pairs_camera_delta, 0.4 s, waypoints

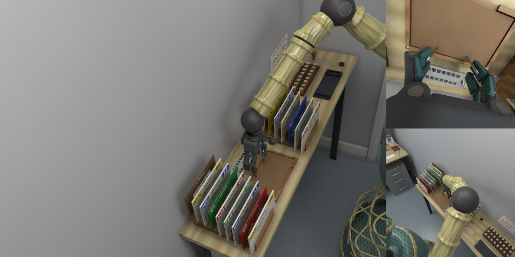R 253 130 1610, 16 70 70, -50 67 -55, 84. Base. Camera 1317, -17 -70 -70

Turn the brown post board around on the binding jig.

position x=-13 y=-20 z=-39 rotation rx=-1.7 ry=-9.5 rz=-9.5 grip=-12
